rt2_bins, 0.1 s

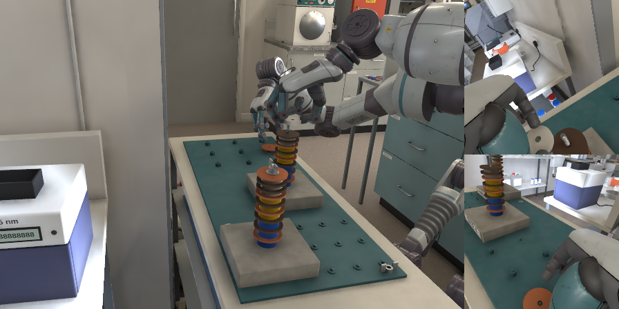R 458 -505 66, -5 42 -91, 99 13 0, 44, tips 21 14 153, 21 102 155, 9 54 92. L 684 -228 223, -4 -14 -99, -85 53 -4, 20, tips 24 -30 133, 25 -85 135, 8 -56 80. Camera 1363 349 506, -60 -70 -39, -77 64 3

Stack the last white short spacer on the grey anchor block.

0 130 128 124 128 128 128 162 128 128 128 128 128 128 128 128 128 126 126 128 128 129 128 219 128 128 128 128 128 128 128 128 128
